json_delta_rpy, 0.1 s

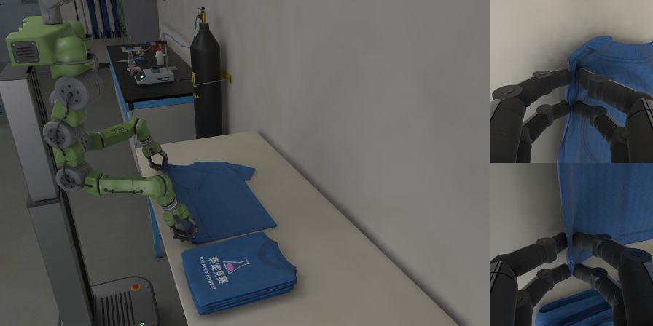R 367 -300 40, 35 0 -94, 94 0 35, 0, tips 18 -8 144, 18 8 144, -18 8 144, -18 -8 144. L 370 302 41, 36 0 -93, 93 0 36, 1, tips 18 10 145, 18 -7 144, -18 -7 144, -18 9 144. Base. Camera 147 -1530 982, 31 83 -46, 94 -35 0

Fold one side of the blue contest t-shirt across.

{"right": {"position": {"x": -6.0, "y": -0.4, "z": -3.9}, "rotation": {"roll": -0.1, "pitch": 0.6, "yaw": 0.0}}, "left": {"position": {"x": -6.6, "y": -0.7, "z": -3.9}, "rotation": {"roll": -0.1, "pitch": 0.3, "yaw": 0.0}}}
